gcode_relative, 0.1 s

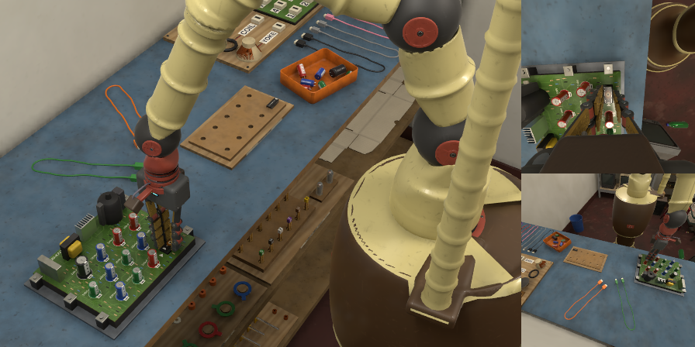R 511 141 814, 0 0 -100, -99 13 0, 21. Camera -86 982 1961, 31 -66 -69, -90 -44 1

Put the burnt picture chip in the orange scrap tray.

G91 G1 X0.0 Y0.1 Z0.0 A0.0 B0.0 C0.0 S0.0
